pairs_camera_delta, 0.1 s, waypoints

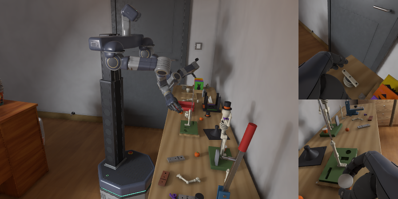R 218 72 1424, 66 74 8, -26 33 -91, 25, tips 16 26 125, 23 66 125, 7 65 125, -10 43 56, -22 42 51. L 401 -232 2027, 42 48 77, 79 22 -57, 96, tips 15 12 123, 21 -106 124, 4 -106 125, -13 -107 122, -28 -104 102. Base. Camera 648, 1 -94 -35

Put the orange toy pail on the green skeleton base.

R: position x=+0 y=+0 z=+1 rotation rx=+0.4 ry=+0.2 rz=+0.1 grip=-14 thumb thumb_x=+0 thumb_y=+11 thumb_z=-3 index index_x=-1 index_y=-6 index_z=-2 middle middle_x=+0 middle_y=-4 middle_z=-1 ring ring_x=+0 ring_y=+0 ring_z=+0 little little_x=+0 little_y=+0 little_z=+0 | L: position x=+1 y=+1 z=+2 rotation rx=-0.2 ry=-0.1 rz=+0.4 | base forward=-3 left=-40 turn_left=-5.6
